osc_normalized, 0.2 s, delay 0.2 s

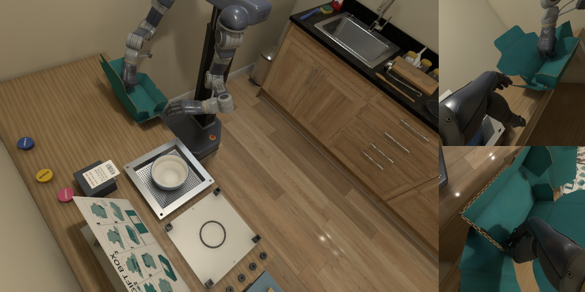R 453 -77 815, 41 -38 -83, 20 92 -33, 0, tips 16 35 124, 23 49 125, 5 50 123, -12 48 121, -28 90 109. L 366 263 891, 39 -31 -87, -68 53 -50, 88, tips 15 5 124, 21 -98 125, 4 -98 125, -13 -98 122, -28 -98 105. Base. Camera 866 847 1814, -49 -30 -82, -74 64 21

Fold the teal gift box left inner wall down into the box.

[0.000, 0.000, 0.000, 0.000, 0.000, 0.000, 1.00, 0.000, 0.000, 0.000, 0.000, 0.000, 0.000, 0.000, 0.000, 0.000, 0.000, 0.000, 0.000, 0.000, 0.000, 0.000, 0.000, 0.001, -0.002, 0.000, 0.000, 0.000, -0.83, 0.000, 0.000, 0.000, 0.000, 0.000, 0.000, 0.000, 0.000, 0.000, 0.000, 0.000, 0.000, 0.000, 0.000, 0.000, 0.000, 0.000, 0.000]
